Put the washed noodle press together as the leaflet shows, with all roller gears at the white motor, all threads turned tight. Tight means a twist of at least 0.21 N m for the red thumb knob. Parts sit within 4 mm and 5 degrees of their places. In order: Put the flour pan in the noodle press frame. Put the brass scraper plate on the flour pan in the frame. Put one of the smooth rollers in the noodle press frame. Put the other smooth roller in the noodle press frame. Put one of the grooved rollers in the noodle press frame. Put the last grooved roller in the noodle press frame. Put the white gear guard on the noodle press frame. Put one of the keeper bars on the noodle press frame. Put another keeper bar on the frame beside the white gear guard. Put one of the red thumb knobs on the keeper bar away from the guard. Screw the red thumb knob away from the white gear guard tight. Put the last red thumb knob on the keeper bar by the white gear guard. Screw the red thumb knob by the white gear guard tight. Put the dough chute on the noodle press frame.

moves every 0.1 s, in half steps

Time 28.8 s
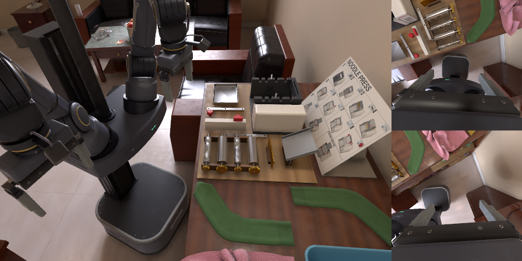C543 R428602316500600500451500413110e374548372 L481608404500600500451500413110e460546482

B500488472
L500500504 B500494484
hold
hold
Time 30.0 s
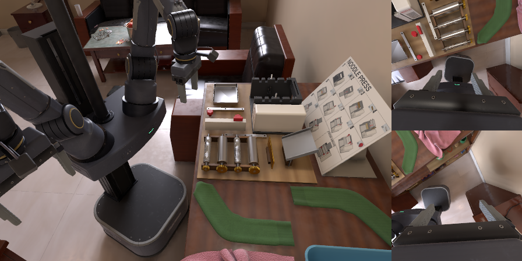C543 R421601313500600500448500415110e369548371 L489624421500600500456500410063e459546489

L549564596500488500466
L547566596500486498500
L544564592500486498500
L547564596500486500500
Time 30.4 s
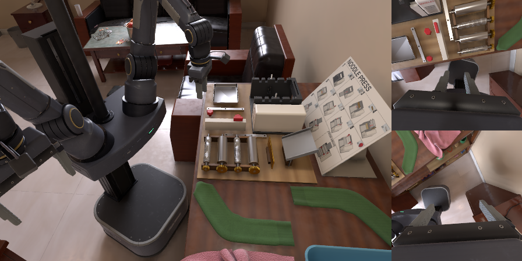C543 R422601313500600500448500415110e369548371 L499637439500600500464500407036e457547498

L547564596500484500500
L547564596500484498500
L546564594500486498500
L546564592500486500500
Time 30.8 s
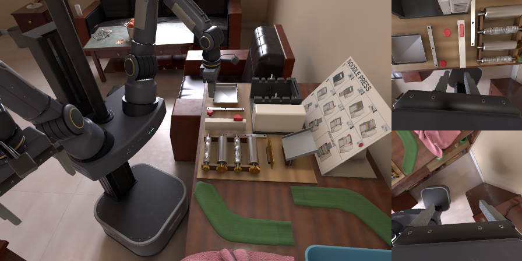C543 R421601313500600500448500415110e369548371 L511653462500600499476499403036e459547499

L546566594502486500500
L546566592502488498500
L546570590500488498500
L544572588500488500500
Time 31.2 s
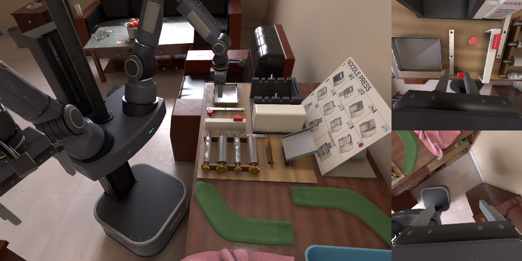C543 R422601313500600500448500415110e369548371 L521669482500600500485499401036e469550496

L539574579500490500500
L532572565502492498500
L520560540
L507542515500498498500
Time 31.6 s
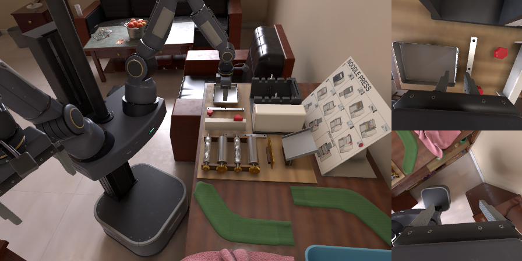C543 R422601313500600500448500415110e369548371 L527683493500600500490500401036e483558495

L500524504
hold
hold
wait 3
L498498498
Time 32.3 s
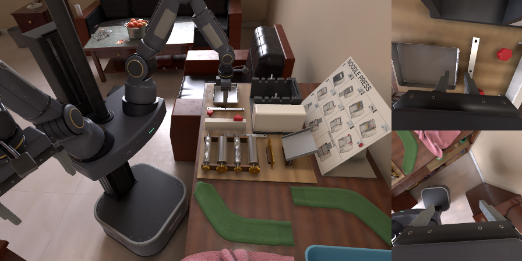C543 R422601313500600500448500415110e369548371 L527685494500600500490500400036e486560495

hold
L498498500
hold
hold
L498510502
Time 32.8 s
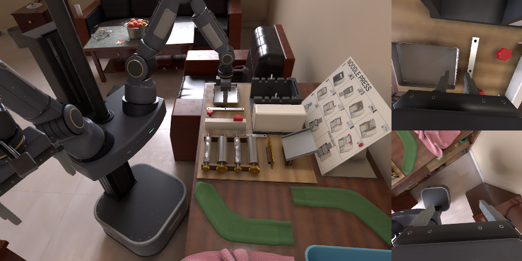C543 R422601313500600500448500415110e369548371 L527685493500600500490500400036e485560494

L500522502
L500528502
L498526502
L498524502
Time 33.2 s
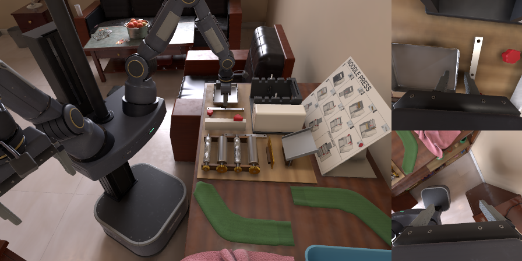C543 R422601313500600500448500415110e369548371 L527691494500600500490500401036e490563494

L498520500
L500512500
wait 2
L498498500500500500464
hold
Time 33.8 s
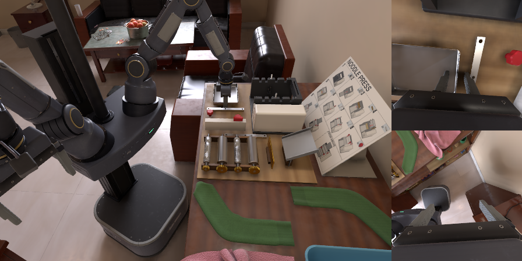C543 R422601313500600500448500415110e369548371 L527693494500600500490500400036e492565494

hold
hold
hold
hold
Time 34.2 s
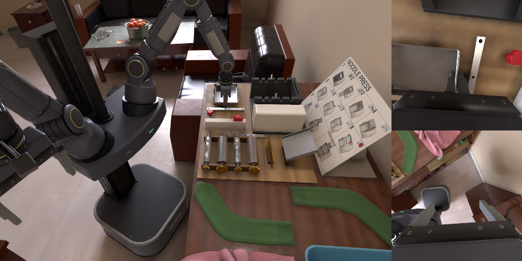C543 R422601313500600500448500415110e369548371 L527693493500600500490500400002e492565494

hold
hold
L498496502
L498480502
L498464500
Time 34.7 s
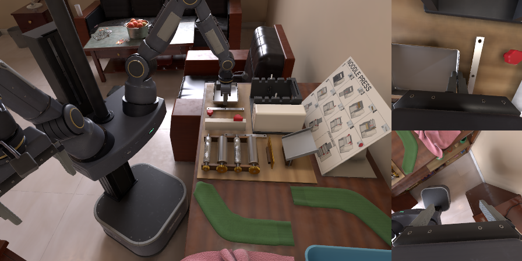C543 R422601313500600500448500415110e369548371 L527691494500600500490500400002e491564494

L498472500
L498488502
hold
hold
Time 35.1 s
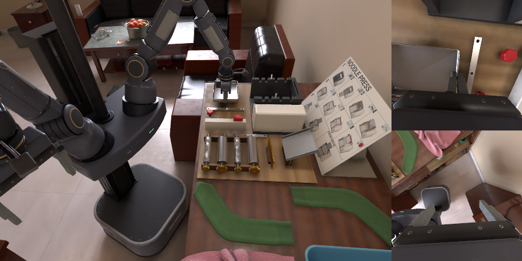C543 R422601313500600500448500415110e369548371 L527688494500600500490500400002e488562494

L490490499502516500500
L478484498502536500500
L468480499502556500500
L466476499500570500500
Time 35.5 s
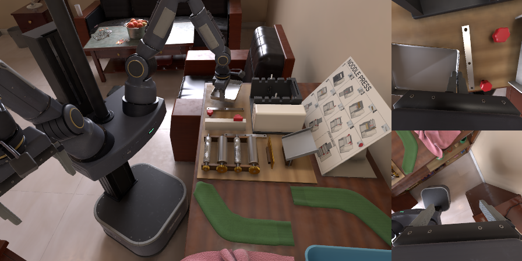C543 R422601313500600500448500415110e369548371 L522685493500600500459500409002e484559496

L468476501500574500500
L468478501502574500500
L468480499502574500500
L468480497500576500500
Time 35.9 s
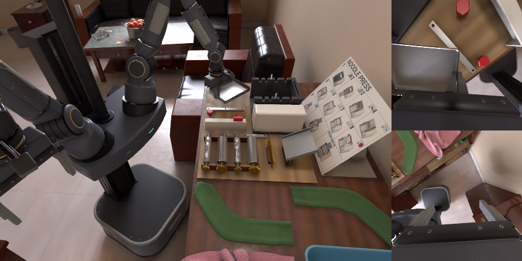C543 R422601313500600500448500415110e369548371 L515681493500600500416500445002e477555501

L470486497500572500500
L475494492502570500500
L483512487502568500500
L493524487500562500500
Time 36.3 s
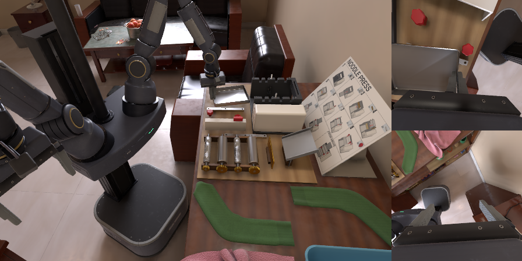C543 R421601313500600500448500415110e369548371 L511681491500600501401500489002e474555503

L503524488500542500500
L515516493500520498500
L522514496
L526516498
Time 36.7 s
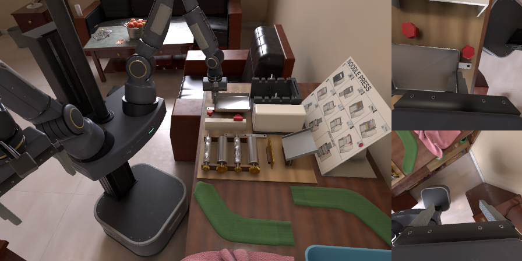C543 R422601313500600500448500415110e369548371 L515686489500600501401500511002e480558503

L528514498
L532510499
L536504499
L542500496
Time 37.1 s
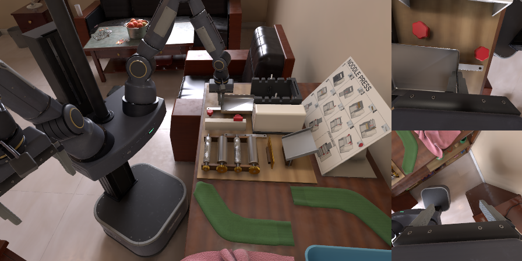C543 R422601313500600500448500415110e369548371 L521689488500600501401500510002e486562502

L544498494500502498500
L546498494
L546498496
L546498496
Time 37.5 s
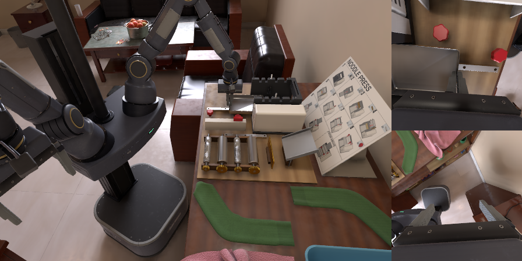C543 R422601313500600500448500415110e369548371 L532689487500600501401500511002e490565502

L546498496
L546498496
L546498496
L546498496
